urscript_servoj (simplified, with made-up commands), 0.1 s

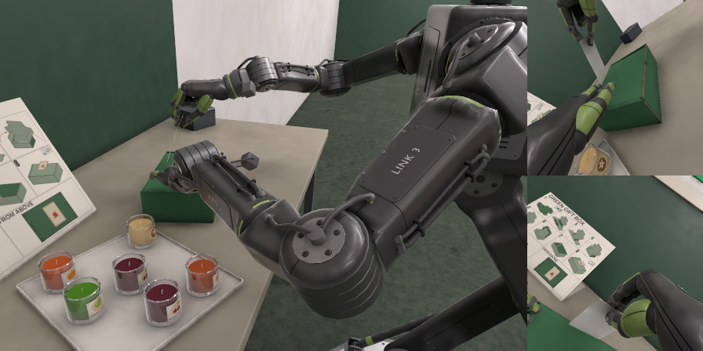R joints 62 31 -68 102 12 -56 60, 616 -50 986, 51 15 -85, 81 25 53, 0, tips 15 42 124, 23 52 124, 6 53 126, -10 43 56, -22 42 51. L joints 43 44 -54 98 67 -41 -11, 530 116 858, 18 -21 -96, -63 73 -27, 30, tips 55 -104 75, 27 -144 97, 4 -154 102, -17 -141 102, -40 -122 85. Torso joints 421. Base. Camera 203 759 1257, 22 -88 -42, -97 -26 2
right: servoj([1.0762, 0.5498, -1.1875, 1.7832, 0.2093, -0.9790, 1.0474])
right: rq_move(255)
right: set_thumb([0.015, 0.042, 0.124])
right: set_index([0.023, 0.052, 0.124])
right: set_middle([0.006, 0.053, 0.126])
right: set_ring([-0.010, 0.043, 0.056])
right: set_little([-0.022, 0.042, 0.051])
left: servoj([0.7456, 0.7716, -0.9432, 1.7086, 1.1751, -0.7123, -0.1947])
left: rq_move(176)
left: set_thumb([0.055, -0.104, 0.075])
left: set_index([0.027, -0.144, 0.097])
left: set_middle([0.004, -0.154, 0.102])
left: set_ring([-0.017, -0.141, 0.102])
left: set_little([-0.040, -0.122, 0.085])
set_torso([0.421])
set_base([0.000, 0.000, 0.0000])

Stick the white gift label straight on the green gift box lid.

right: servoj([1.0777, 0.5455, -1.1888, 1.7831, 0.2079, -0.9823, 1.0473])
right: set_thumb([0.016, 0.051, 0.120])
right: set_index([0.022, 0.046, 0.122])
right: set_middle([0.006, 0.049, 0.123])
right: set_ring([-0.011, 0.043, 0.056])
left: servoj([0.7437, 0.7757, -0.9419, 1.7092, 1.1790, -0.7103, -0.1978])
left: rq_move(177)
left: set_middle([0.004, -0.153, 0.103])
left: set_ring([-0.017, -0.145, 0.098])
